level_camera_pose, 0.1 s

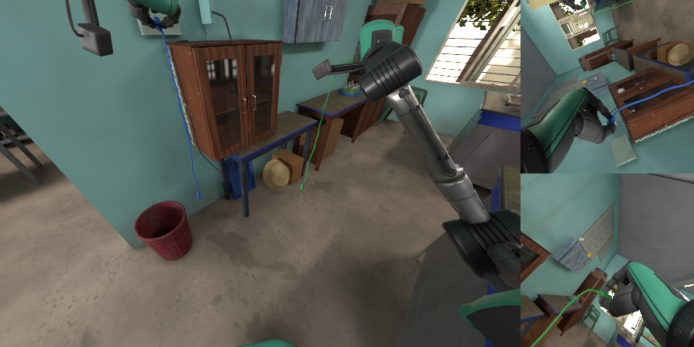R 249 53 522, 28 47 84, 9 -88 46, 1, tips 15 35 124, 16 57 125, 7 45 63, -11 43 56, -22 42 51. L -207 -13 466, -44 34 83, -88 0 -47, 1, tips 15 -35 124, 16 -58 125, 7 -45 64, -10 -42 57, -22 -42 52. Base. Head -8 38. Camera 558, 0 63 77, 100 0 0
R562513380528547584509412546001t500500500i500500500m500500500r500500500l500500500 L448497366456534583412500453001t500500500i500500500m500500500r500500500l500500500 B500500500 E500500

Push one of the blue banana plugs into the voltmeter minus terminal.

R562513380528546584509412546000t502515494i502485494l501499501 L448497366456534583412500453000t501493498i501507498m500500499l501500500 B528500472
